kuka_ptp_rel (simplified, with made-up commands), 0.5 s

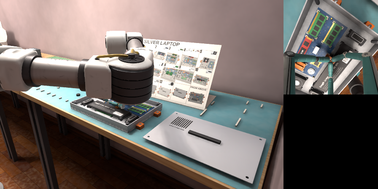R joints 86 66 -76 107 -93 95 41, 487 -290 12, 0 0 -100, -100 2 0, 6, tips 0 -9 167, 8 5 167, -8 5 167. Torso joints 264. Base. Camera -113 -816 418, 76 52 -39, 56 -83 -1

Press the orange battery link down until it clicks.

PTP_REL {A1 -1.35, A2 -0.02, A3 -0.46, A4 -0.41, A5 -0.93, A6 -1.48, A7 -0.41}
GRIP(5.2)
SET_thumb({thumb_x 0.0, thumb_y 0.2, thumb_z -1.2})
SET_index({index_x -2.3, index_y -1.1, index_z -1.5})
SET_middle({middle_x 2.3, middle_y -1.0, middle_z -1.2})
